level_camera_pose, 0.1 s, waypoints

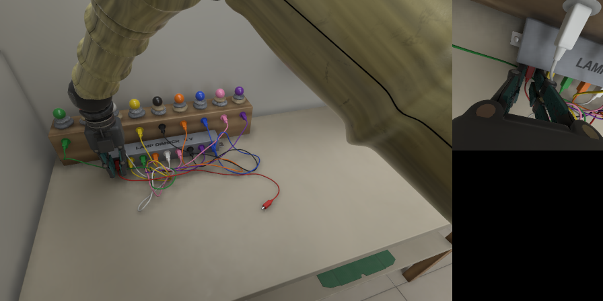R -290 509 502, 0 100 -1, 95 0 31, 19. Base. Camera 1351, 2 66 75, 100 -4 0
R428627375500600499595500531019 B500500500

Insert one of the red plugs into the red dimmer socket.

R427627375500600499595500532022
